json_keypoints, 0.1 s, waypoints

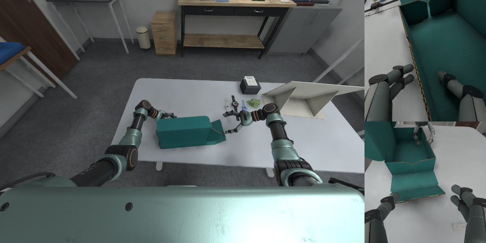R 526 -281 88, 11 76 -64, 99 -8 8, 102, tips 0 -60 146, 12 59 146, -12 59 147. L 560 61 27, -1 -69 -73, -94 26 -23, 45, tips 0 32 146, 12 -31 147, -12 -30 147. Base. Head 0 57. Camera 124 0 741, 54 0 -84, 0 -100 0
{"right": {"points": [512.9, -372.6, 165.2, 466.0, -276.7, 83.3, 587.0, -286.2, 93.4], "thumb": [0.0, -60.1, 145.7], "index": [11.5, 58.7, 146.4], "middle": [-11.5, 58.9, 146.9]}, "left": {"points": [561.4, 143.5, 113.7, 529.0, 69.7, 19.0, 590.3, 52.3, 34.1], "thumb": [0.0, 32.4, 145.5], "index": [11.5, -30.6, 146.6], "middle": [-11.5, -29.8, 147.0]}, "base": [0.0, 0.0, 0.000], "head": [-0.001, 1.001]}

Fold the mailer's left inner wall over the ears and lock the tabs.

{"right": {"points": [481.8, -405.7, 128.2, 440.6, -307.2, 46.5, 560.5, -323.6, 56.4], "thumb": [0.0, -59.6, 145.6], "index": [11.5, 59.1, 146.4], "middle": [-11.5, 59.2, 146.9]}, "left": {"points": [559.1, 142.8, 104.4, 527.5, 69.6, 8.5, 591.0, 52.3, 24.7], "thumb": [0.0, 35.0, 145.6], "index": [11.5, -30.2, 146.5], "middle": [-11.5, -30.1, 147.0]}, "base": [0.3, 0.4, 0.000], "head": [-0.008, 1.001]}
